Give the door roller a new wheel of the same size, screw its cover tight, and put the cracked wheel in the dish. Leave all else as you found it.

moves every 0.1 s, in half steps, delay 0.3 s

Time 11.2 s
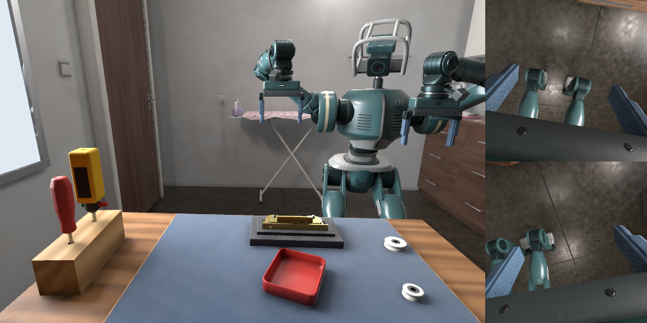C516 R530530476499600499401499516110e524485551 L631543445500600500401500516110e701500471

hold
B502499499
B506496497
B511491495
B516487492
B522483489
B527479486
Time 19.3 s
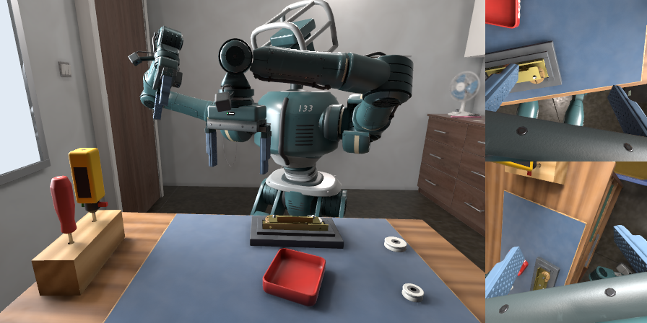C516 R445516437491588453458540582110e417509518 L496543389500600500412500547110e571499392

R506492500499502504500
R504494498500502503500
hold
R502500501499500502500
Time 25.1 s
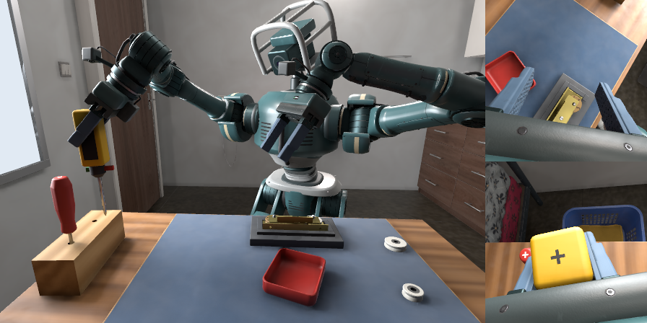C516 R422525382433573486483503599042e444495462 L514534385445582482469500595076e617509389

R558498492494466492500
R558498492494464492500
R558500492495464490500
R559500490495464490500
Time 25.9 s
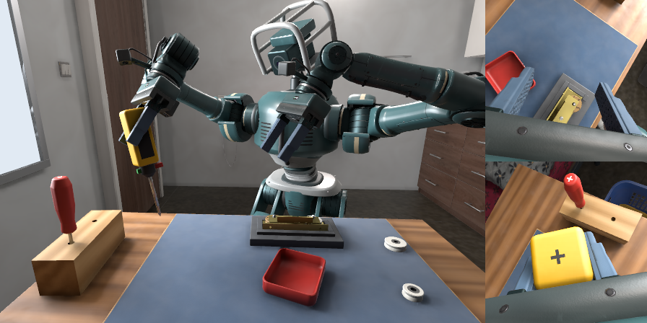C516 R447525378461577449436516575042e435497472 L514534385445582482469500595076e617509389

R561498495494464492500
R559498496494464492500
R559498496494466492500
R559498496494466492500
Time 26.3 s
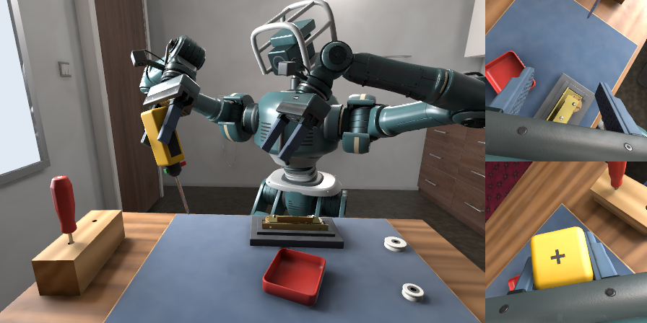C516 R460525376480576438419524554042e433499473 L514534385445582482469500595076e617509389

R561496497495464490500e497514495
R561496497495464490500e498514493
R561496497494464492500e499520489
R559498499494464492500e501522487
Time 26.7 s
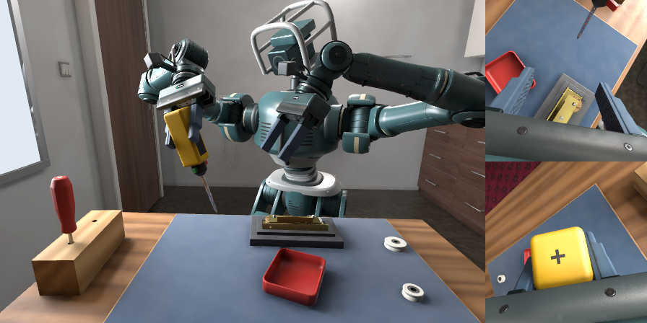C516 R473525375502573432409530530042e431503473 L514534385445582482469500595076e617509389

R559496499494466492500
R559496499494466492500 L502494501
R558498500494466492500 L502488501
R550496501495470493500
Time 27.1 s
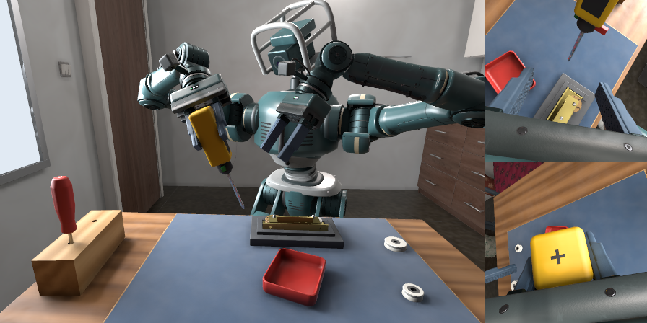C516 R487525374526570433407537502042e431507471 L514534385445582482469500595076e617509389

R540496500495476493500
R524498500498486496500
R507498501
hold
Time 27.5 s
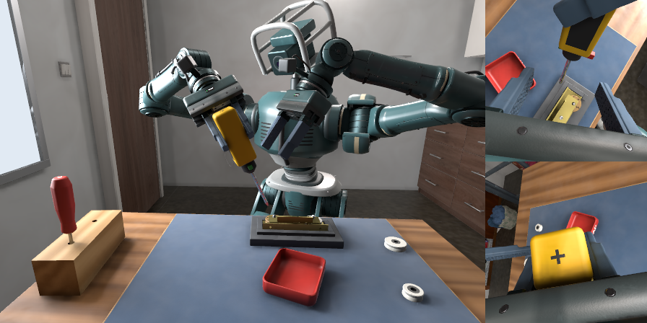C516 R499524374545565439412541478042e433512466 L514533385445582482469500595076e617509389

hold
L476518495
L452536488
L452538482
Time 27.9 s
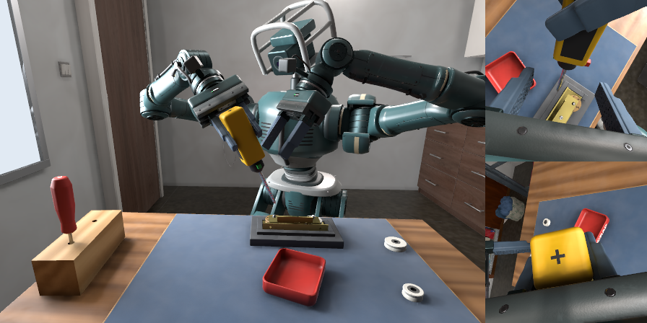C516 R502524374550564442414542472042e433514464 L514533385445582482469500595076e617509389

L466530475498500499500
L485516471
L501506472
L507500482
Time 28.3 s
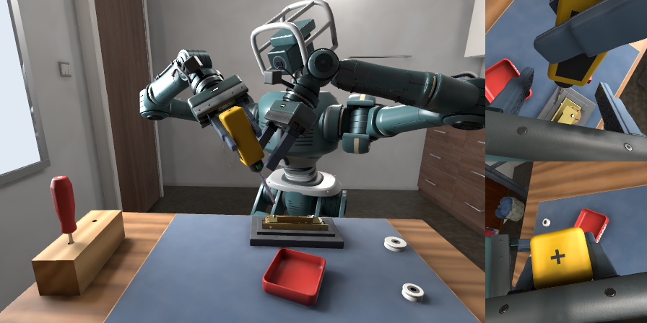C516 R502524374550564442414542472042e433514465 L507539383446582482469500595076e610511387

hold
hold
hold
L524484513
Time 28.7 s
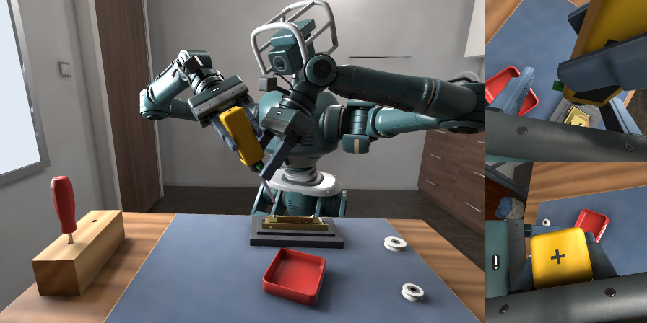C516 R502524374550564442414542472042e433514465 L505541378446582482469501595076e609512386

L549468527501500498520
L568472535502502494500e552484519
R503498503499498502500 L578490539503502487500
R518498510496490505500 L583516536506502481500
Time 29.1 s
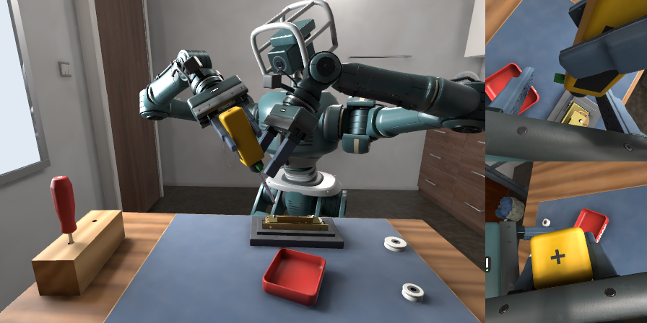C516 R502524374550564442414542472042e433514465 L507540379446582482469501595076e611512386

R534496519492482509500 L584536531507504477500
R547494525490478515500e509488492 L587546528510504474500
R552492529488476516500e512482492 L588548530509504471500
R553492530490474515500e514484491 L587546531508504473500
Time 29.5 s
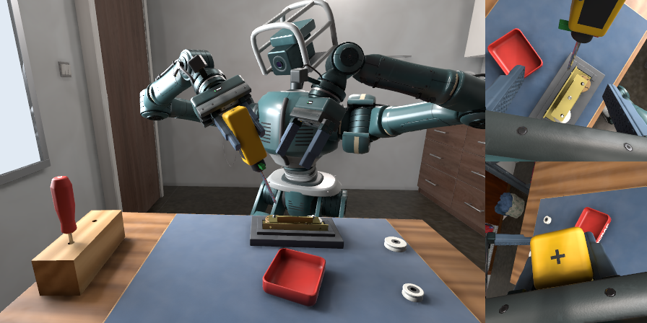C516 R505524376551564443414540467042e434514464 L526539387455588485470501596096e622510391

R552492532490472515500 L583544530508504473500
R555492532488472516500 L572538523507504477500
R553494530490474518500 L558530519507504482500
R552494529490474518500 L532516512504502490500
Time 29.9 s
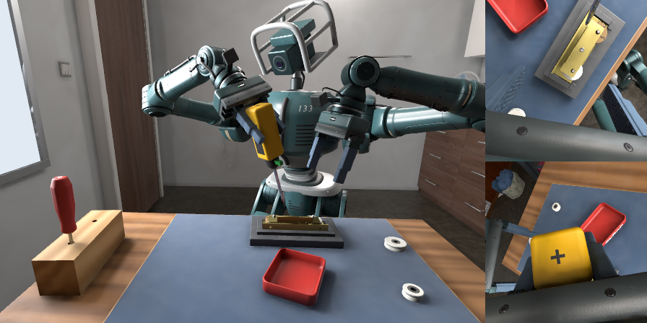C516 R516523382554566447418526448042e436511463 L545549394473596492474501596096e632514395

R550494531488474516500
R547500528490476515500 L500500500
R544510525491478513500
R528524517493484508500
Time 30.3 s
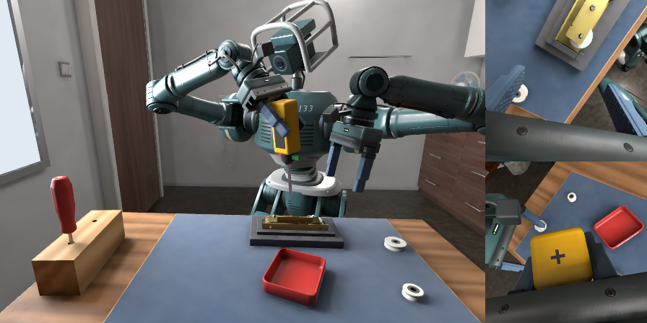C516 R528522389555569453428510431042e440508459 L555554397483598496476500597096e638517398

R512534508497492503500e498508499
R500524503
hold
R500498500
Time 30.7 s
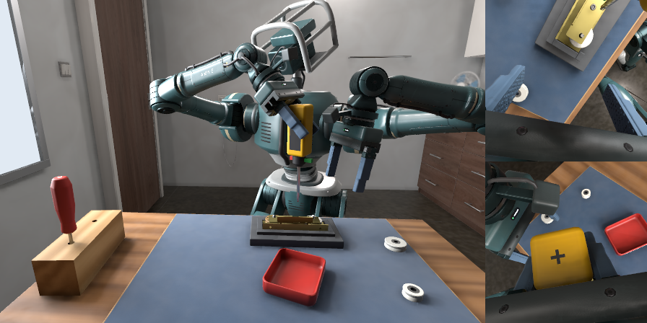C516 R536526393556571456438500421042e444508456 L555554397483599496476500597096e638517398

hold
hold
hold
L500498518501486498500
L501498535504474495500
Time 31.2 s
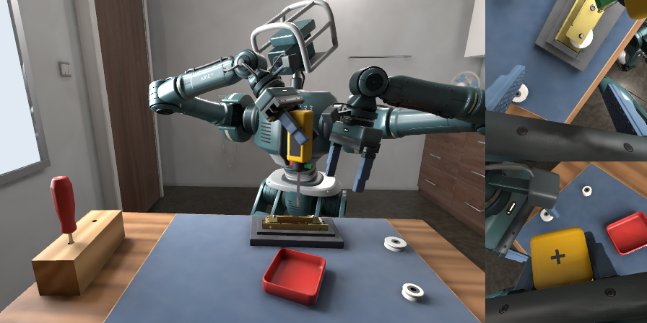C516 R536528393556571457439500421042e444508456 L555554397483599496476500597096e638517398

L499498544502468494500
L496498547502464494500e478474492
L492496549505462494500e471468491
L486496546505464494500
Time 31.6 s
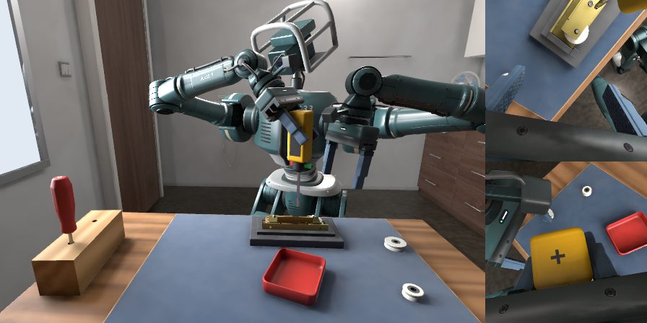C516 R536528393556571457439500421042e444508456 L555554402486599495463499593096e637516397

L480498541505464494500
R499498502 L474498536504464495500
L474498533504468495500
L479498527504474495500
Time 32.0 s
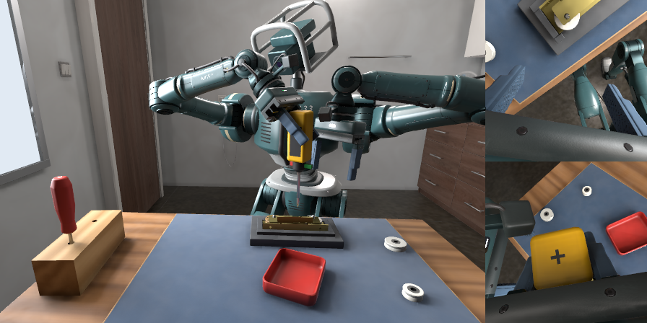C516 R536528393556571457439500421042e444509456 L553553412492600495439499579096e630510395

L488498514501484498500
hold
hold
hold
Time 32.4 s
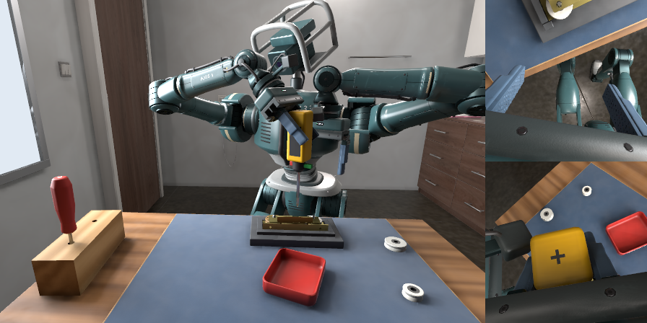C516 R535528393556571457439500421042e443508456 L548553418497600496423500564096e620504392

R492516493
R485534490
R488532492
R496522499
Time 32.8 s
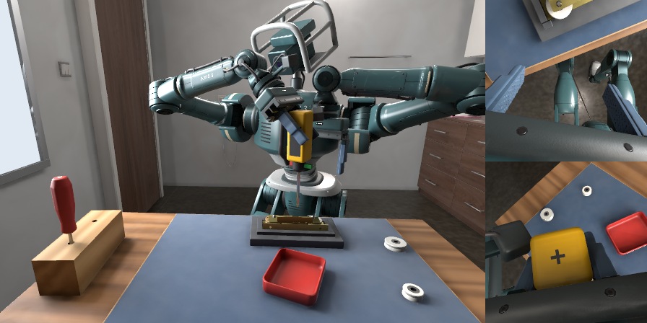C516 R535528393556571457439500421042e443508456 L548553419496600496422500563096e619503392

R500516500
R500516500
R500516500
hold
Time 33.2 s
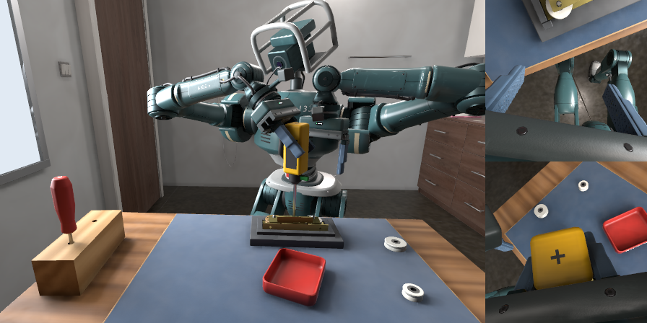C516 R533534392556571457439500421042e442513456 L548553419496600496423500563096e619503392

R501516498502500501500
hold
hold
hold
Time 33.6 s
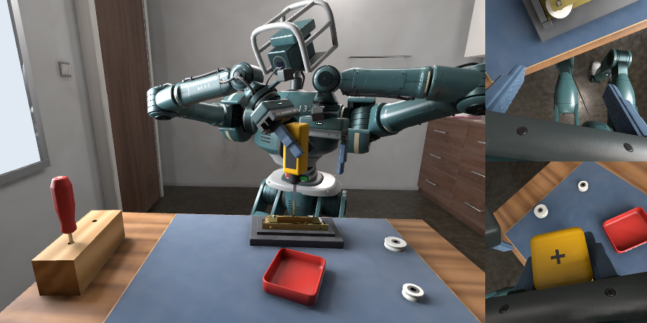C516 R533534392556570456438500421042e442513456 L548553419496600496423500563096e619503392

hold
R500516500
hold
R500516497
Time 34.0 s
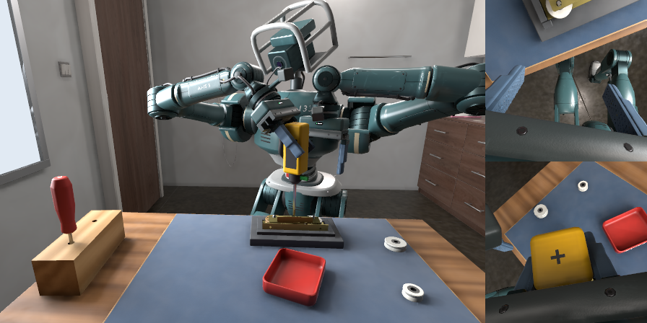C516 R533534392556571456438500421042e442513456 L548553419496600496423500563096e619503392

R500516497
hold
hold
hold
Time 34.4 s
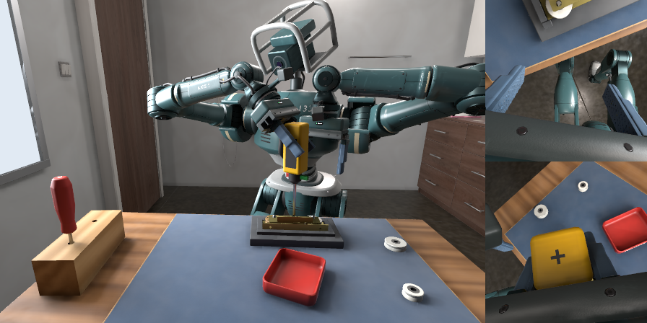C516 R533534392556570456438500421042e442513456 L548553419496600496423500563096e619503392

hold
hold
hold
R501516498
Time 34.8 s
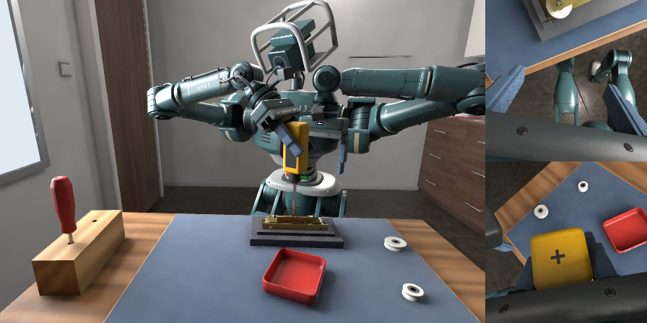C516 R533534392556570456438500421042e442513456 L548553419496600496423500563096e619503392

hold
hold
hold
R500516500
